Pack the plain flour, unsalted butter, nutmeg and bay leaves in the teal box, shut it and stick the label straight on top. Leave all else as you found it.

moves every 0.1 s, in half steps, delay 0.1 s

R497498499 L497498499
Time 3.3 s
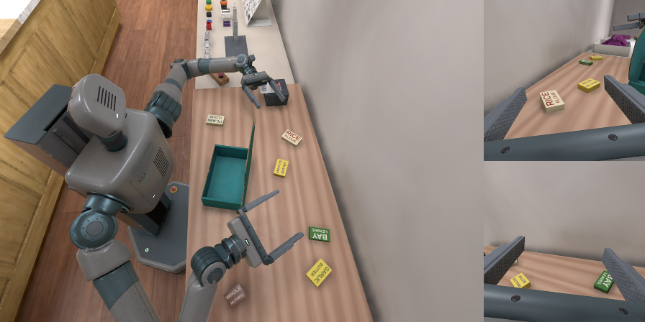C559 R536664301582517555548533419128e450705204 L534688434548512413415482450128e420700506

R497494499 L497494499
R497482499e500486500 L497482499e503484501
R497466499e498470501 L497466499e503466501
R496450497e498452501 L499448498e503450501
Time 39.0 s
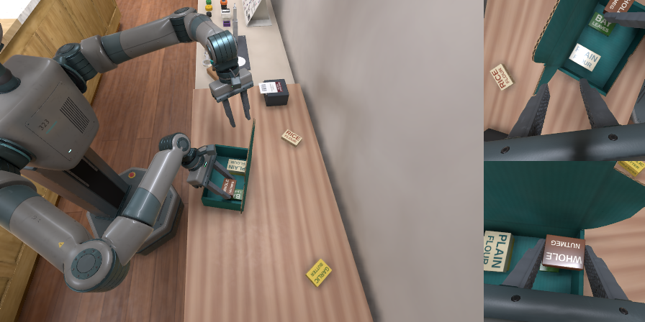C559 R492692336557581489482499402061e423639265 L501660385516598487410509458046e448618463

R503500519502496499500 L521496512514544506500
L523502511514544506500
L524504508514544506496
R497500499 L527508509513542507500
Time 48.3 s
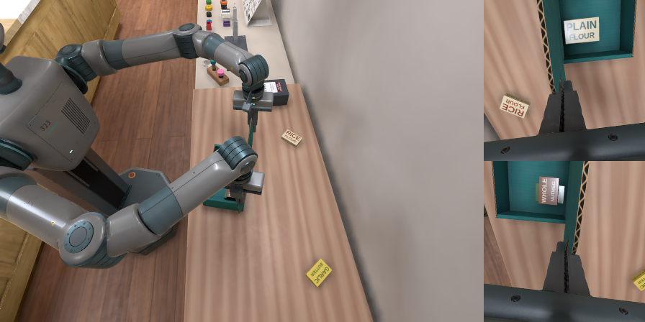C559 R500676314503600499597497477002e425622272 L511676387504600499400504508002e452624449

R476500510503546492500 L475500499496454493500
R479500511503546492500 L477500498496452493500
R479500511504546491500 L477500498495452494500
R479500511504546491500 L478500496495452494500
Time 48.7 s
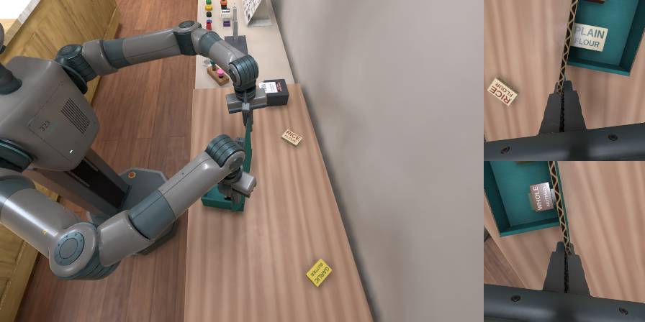C559 R496676316509600498585492448002e422623266 L506676387510600498403509476002e451625456

R479500513504546491500e494496487 L478500496495454494500
R480500514504548491500 L478502496493454495500
R482500513506548490500 L479502493493454495500
R482502513506546490500 L479502493493452495500
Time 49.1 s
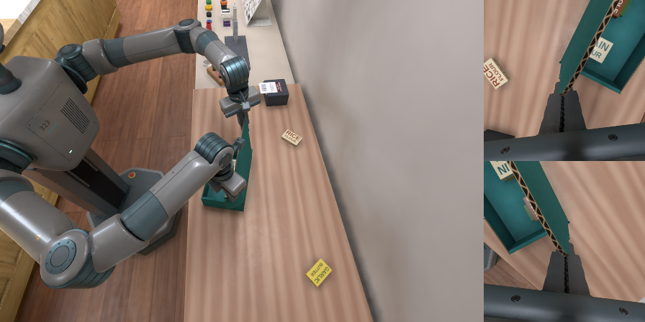C559 R493677317514599498566489426002e420622263 L503677386514599498414511450002e450625459

R485502514507546492500 L480502492493454495500
R485502514507546492500 L480504492491454496500
R486502516509546491500 L481504489491454496500
R486502516508546489500 L481504489490454494500
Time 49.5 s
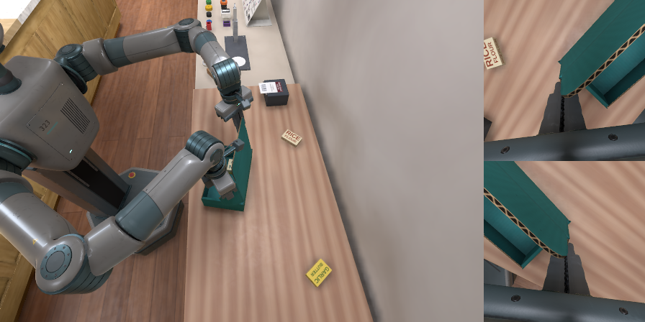C559 R491677319517598497545490412002e419622261 L500677385518598497430511430002e450626461

R486502516508546489500 L481504489490454494500
R487502515508544489500 L483504488488454495500
R487504515510544488500 L483504488487454493500
R488504517511544486500 L483506488487456491500
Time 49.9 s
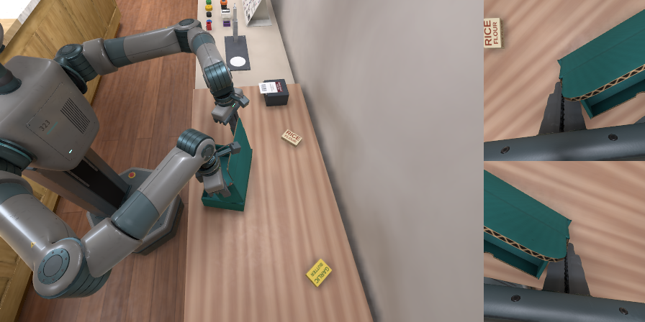C559 R488678322523597497519492402002e419623260 L498678383523597496453508412002e449627462

R486506516511542481500 L481508489485458487500
R483510515509540478500 L478510491485460483500
R479514515508534471500 L474516493484466477500
R475520513505528466500 L470522495484472472500
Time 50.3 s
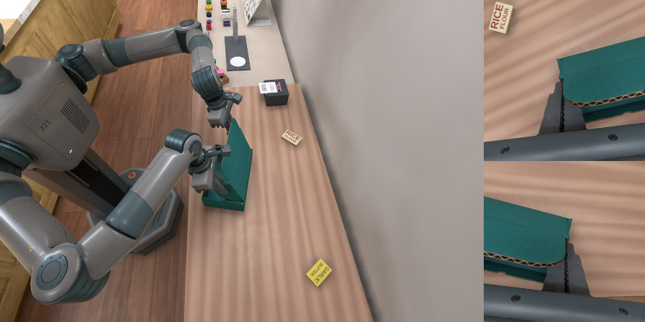C559 R486680325535593495490498401002e417625257 L494680381536593495480502402002e449630466

R473526509503518461500 L470528499487482464500
R472528507498508456500 L470530502489490461500
R473532504495504455500 L470534504492496457500
R473534504493502454500e495540489 L473536504494500456500
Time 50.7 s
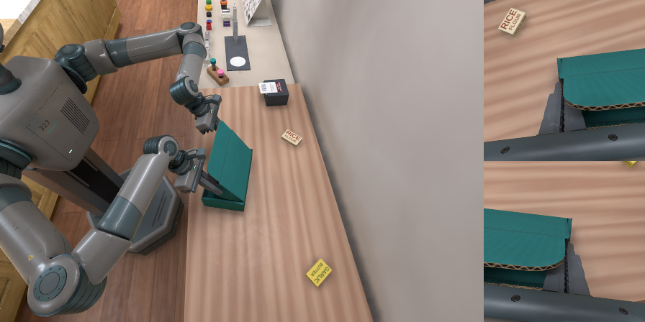C559 R481685326558581492483502402002e414631252 L490685381558581492488498401002e447636471

R477536503493500454500e501526497 L476538505494500456500e496552513
R479536504493500454500e501558502 L479540504494500456500e496558509
R482534504495500458500 L481536503493500459500e496556500
R484532504495502464500 L483534502494500465500
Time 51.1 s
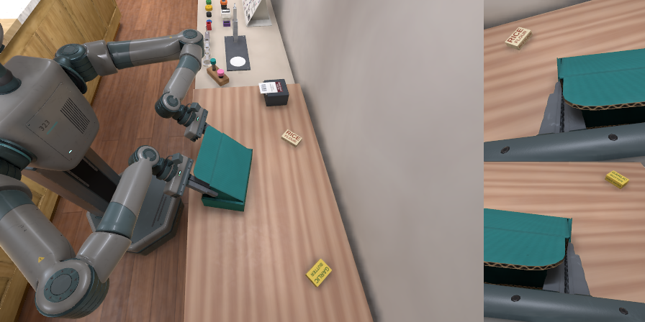C559 R478691327576564489483502401002e414636251 L486691381576564489487498401002e447643473

R490518503496500475500 L489522501497500477500
L494510501499500489500
hold
hold
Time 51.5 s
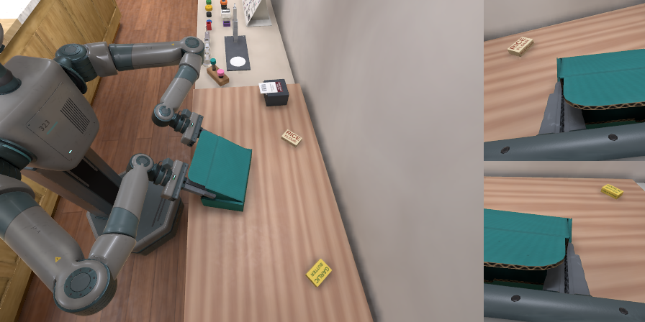C559 R477695327584553487483503401002e414646252 L485695382584553487487497401002e446651472

hold
R498496501500500500540
R498496501500500500540
R498496501500500500540
R497500499500500500515
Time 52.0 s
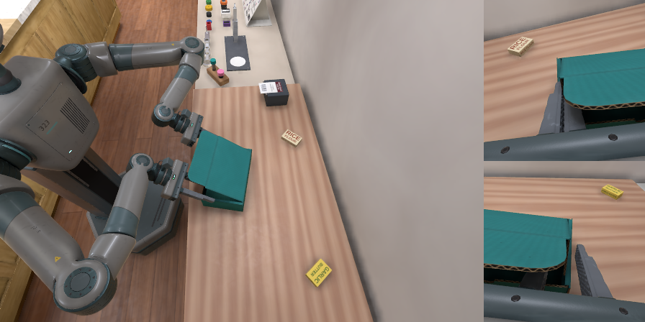C559 R477695327584553487483503401043e414646252 L485695382584553487487497401002e446651472

hold
hold
R487496502
R465494502496498500500
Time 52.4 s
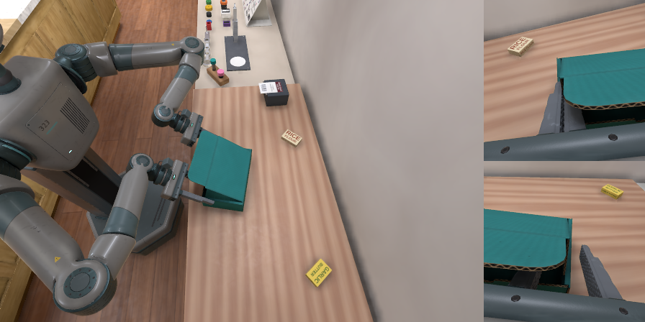C559 R476695327584553487483503401052e414646252 L485695382584553487487497401002e446651472

R443490502494494501500
R430490499493490504500e492488488
R439488490498482505504
R458486479506474508500
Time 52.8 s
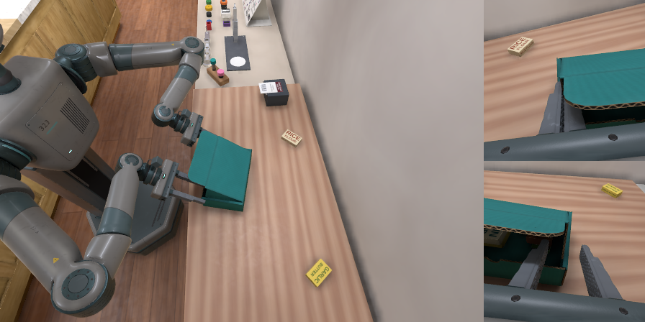C559 R467693327584554489488499401052e414645251 L485695382584553487487497401002e446651472

R479486466513466512500
R490482462516462514503
R494482461519460515506
R495482462519460515500e367462404 Le501500502
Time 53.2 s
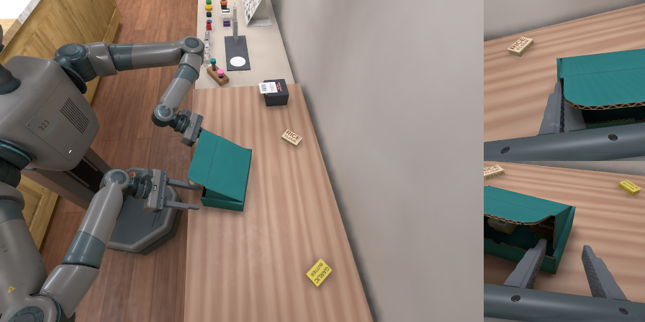C559 R463691321579561513510508401062e393639230 L485695382584553487487497401002e446651472

R495480464518460513503e377460425
R500478469520460513500
R506474472521462512504
R514472479521462510500
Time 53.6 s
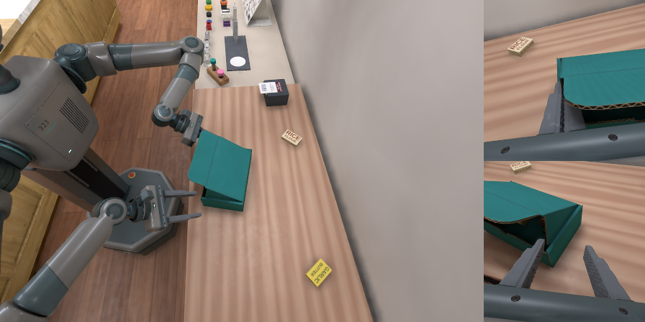C559 R463688315567564538532520408069e373632218 L485695382584553487487497401002e446650472

R522466487521464505505e469450491
R531466496520470504500e495456503
R538464501519474502500e509486504
R548464512518474500506e530528510
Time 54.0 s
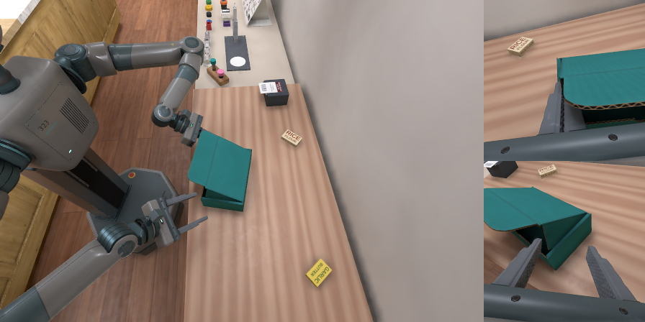C559 R467683312557561555547531417074e368626217 L485695381584553487487497401002e446651472

R564462526521472496500
R575464543525468496505
R578474557528466497500
R572488567527464500505
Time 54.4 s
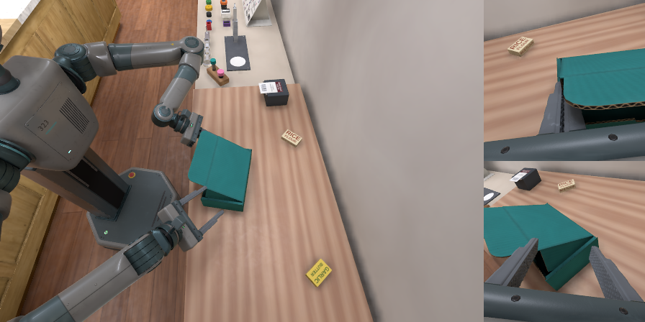C559 R479677317546552572560540431085e376632220 L485695381584553487487497401002e446651472

R564504573526464503500
R555518578525464505504
R547530580524464508500
R540538580522464509503
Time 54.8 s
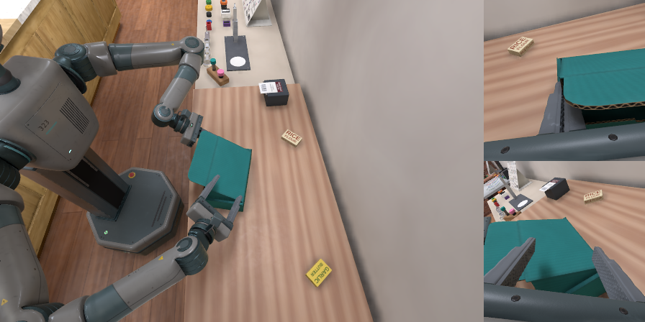C559 R492680331524539589573553457094e398651235 L485695381584553488487497401002e446650472

R538542580522464509500
R532542578521466510503
R528540569517468507500
R519538555513476504500
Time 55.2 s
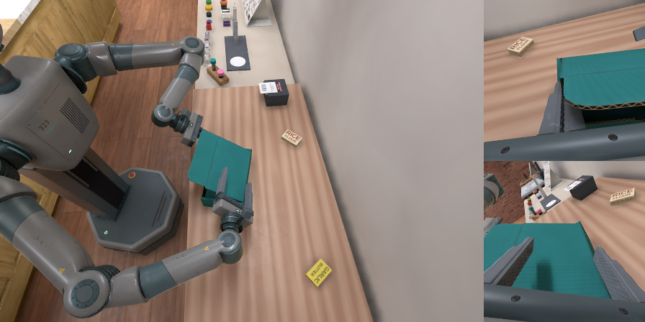C559 R498686343504529596576561479100e411660251 L485695381584553488487497401002e446650472

R504538534508486498500
R493536517502494495500
hold
hold
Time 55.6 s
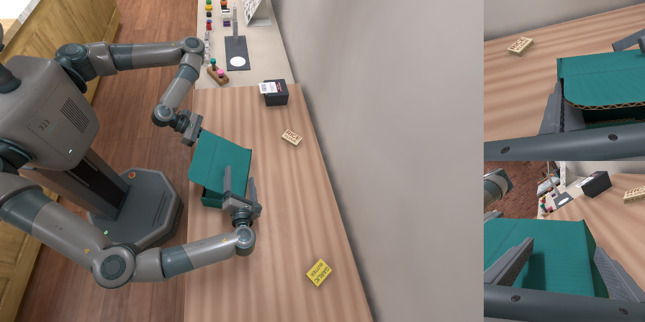C559 R499693348495524597579561489100e419666266 L485695381584553487487497401002e446650472

R497502499
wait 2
L498500501500500500540
L498500501498500501540
L498498501498500501540
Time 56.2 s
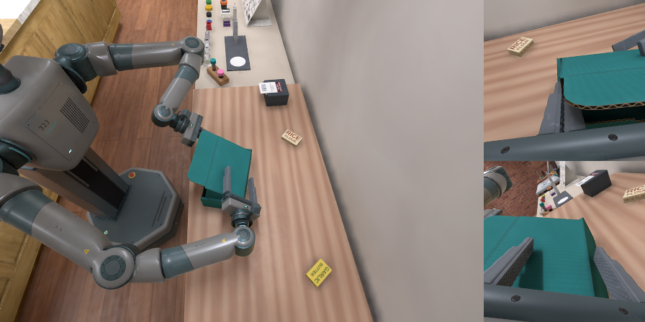C559 R499694348495525597579561488100e419666266 L485695381584553487487498401003e446651472

L498496501500498500518
hold
L497498499500500500500
L490498503
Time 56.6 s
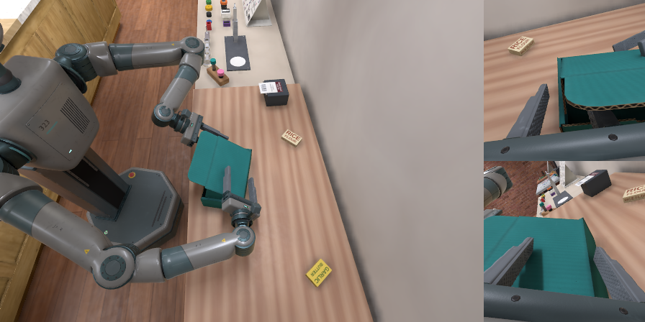C559 R499694348495525597579561488100e419666266 L485695382584553488487497401052e446651472

L470494506504504500500
L444492508507504501500
L423488503510506502500e509492478
L413484488508506507492e520464459
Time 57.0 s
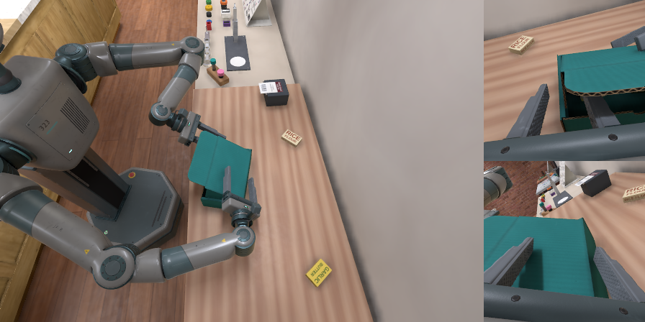C559 R499694348495525597579561488100e419666266 L479694383583554487485500401052e446651471

L412476459504504518500e531418424
Re504502509 L414468431502502530491e532378399
R497498499 L413464412501502538500e526368386
L412456405500502540487e516392398
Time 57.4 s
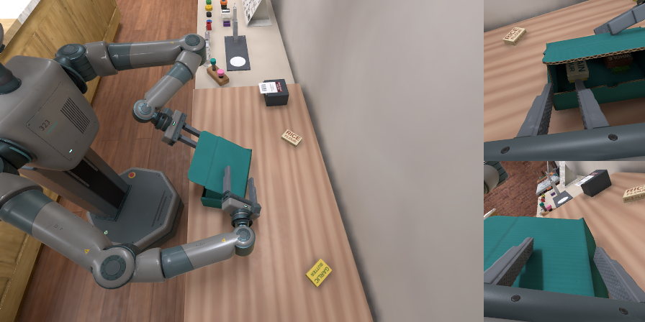C559 R499694348495525597579561488100e419666266 L464690375576563486482500402036e452633455

Re504496504 L418444403495506538500e509426415
L435428410488510530477e499448445
L463412422482516518500e496458487
L491406442478518504500e493466521
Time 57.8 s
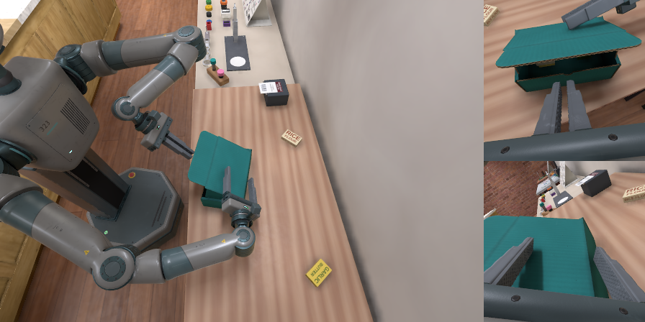C559 R499694348495525597579561488100e419666265 L452682360562576483480494402000e452623444

L513414464478518496500e490480543
L518434482482514491500e493490548
L513462494
L506482499496504496500
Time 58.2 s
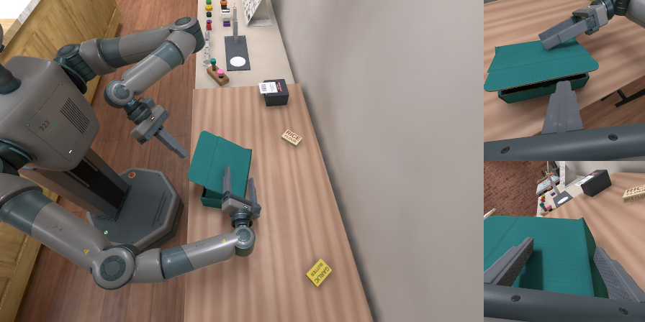C559 R499694348495525597579561488100e419666266 L452667352559574468470483406000e451618448

L500496500
hold
hold
hold
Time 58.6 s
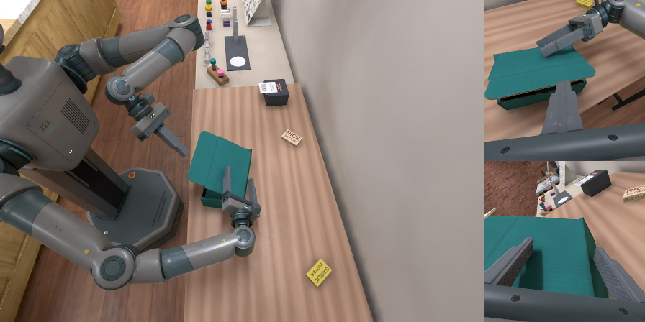C559 R499694348495525597579561488100e419666265 L453665351560572465468481407000e451617450

hold
hold
L499500503
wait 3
L509512500501500506500
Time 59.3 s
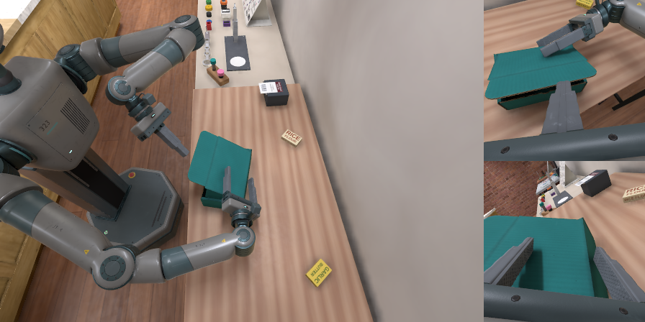C559 R499694348495525597579561488100e419666265 L453666352560572465468481407000e451618450

L520524499501500511500
L520536499499500507500
L509540500498500496500
L495546503497500486500
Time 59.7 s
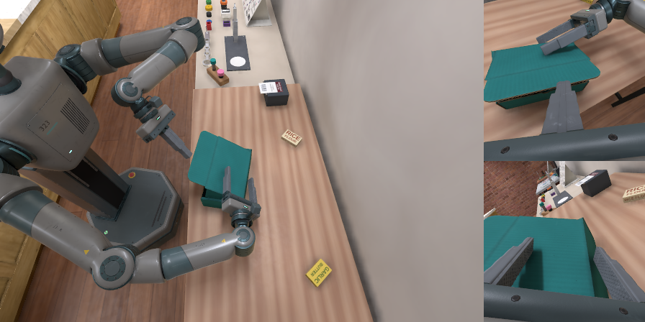C559 R499694348495525597579561488100e419666265 L456670351557574465469480407000e451623452

L487548502496500479500e507542483
L489556501496500479500e507550479
L496558500497500481500e507552483
L504562500499500485500e505558488
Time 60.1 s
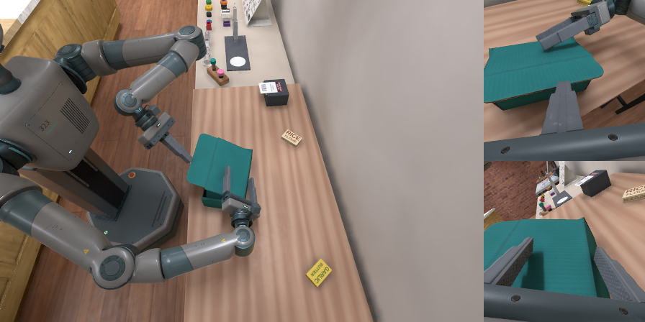C559 R499694348496525597579560488101e419665266 L454679352565567464467482407000e453630448

L516564501498500487500e502558499
L530560498
L543558496499498498500
L549548495501498506500
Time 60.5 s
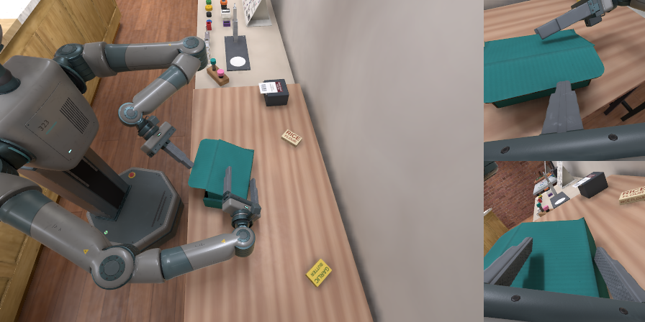C559 R500694348497525597580559487102e419666265 L455688351568563463465483408000e453637448

L548540494503498514500
L549528495504498521500
R491498504501498502500 L544520494503500523500e496490522
L531510496
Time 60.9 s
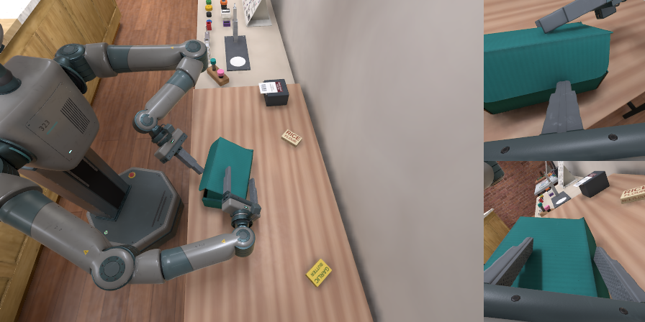C559 R499694348496525597579560487101e419666265 L464697350563570465468482407000e452641453

hold
hold
L501498502500500500500
hold
